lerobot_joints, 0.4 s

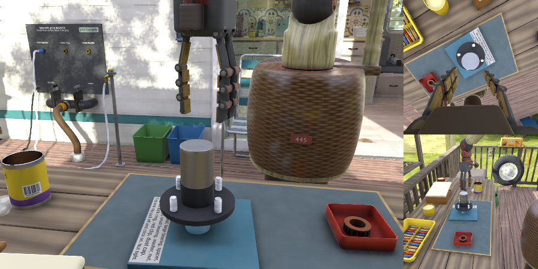R joints 17 19 26 87 0 47 -1, 609 -177 257, 1 0 -100, -28 -96 0, 70. Torso joints 266. Camera 1137 -26 400, -90 -27 -34, -28 96 -1
{"j1.pos": 17.2, "j2.pos": 19.1, "j3.pos": 26.0, "j4.pos": 86.7, "j5.pos": 0.3, "j6.pos": 47.5, "j7.pos": -1.2, "grip.pos": 53, "t1.pos": 266.4}

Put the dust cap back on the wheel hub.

{"j1.pos": 17.1, "j2.pos": 14.3, "j3.pos": 26.8, "j4.pos": 91.3, "j5.pos": 0.3, "j6.pos": 47.3, "j7.pos": -1.2, "grip.pos": 53, "t1.pos": 266.3}
